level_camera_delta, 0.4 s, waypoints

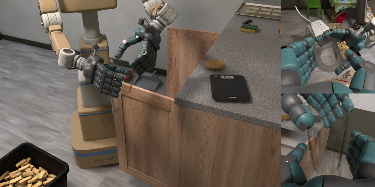R -115 737 1202, 92 29 -26, -23 -14 -96, 133, tips 0 -82 180, 43 77 184, 14 77 184, -14 77 184, -43 77 184. L -72 651 1213, -65 58 -49, -68 -15 72, 91, tips 0 64 180, 43 -52 184, 14 -52 184, -14 -52 184, -43 -52 184. Camera 1243, -2 56 83, 100 4 0

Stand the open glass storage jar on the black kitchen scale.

R441482518501499500507t500497500i500504500m500504500r500504500l500504500 L548506493505486497486t500473499i500513499m500512499r500512499l500512499
